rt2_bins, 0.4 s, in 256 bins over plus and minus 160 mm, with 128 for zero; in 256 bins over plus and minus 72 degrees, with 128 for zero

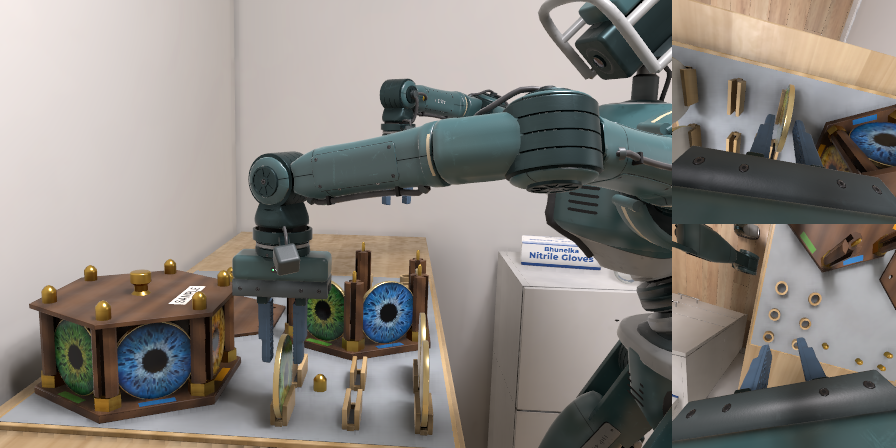R 388 -292 205, -1 0 -100, 90 44 0, 36. L 554 292 90, 0 0 -100, 100 -7 0, 26. Base. Camera 467 1045 373, 3 -99 -17, -100 -4 1

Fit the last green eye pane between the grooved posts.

0 128 128 128 128 128 128 171 128 128 127 128 127 128 254 128 128 128
